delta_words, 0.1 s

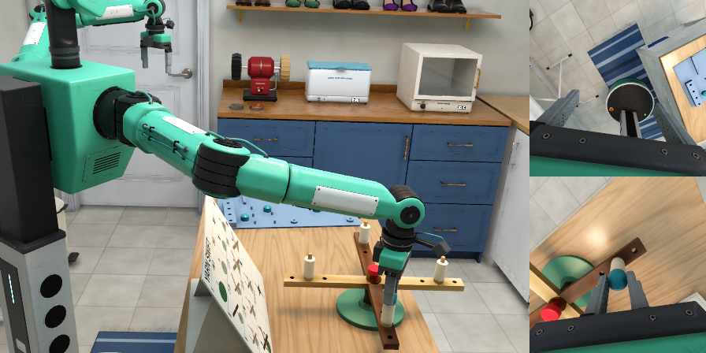R 293 664 1012, 0 100 0, -42 0 -91, 27. L -378 387 2016, 0 100 0, 80 0 -60, 110. Base. Camera 818, 1 37 93, 100 -4 0

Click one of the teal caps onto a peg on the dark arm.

R right 1 up 9 near 1 tipaway 0 open 15 L right 1 up 1 B500500500
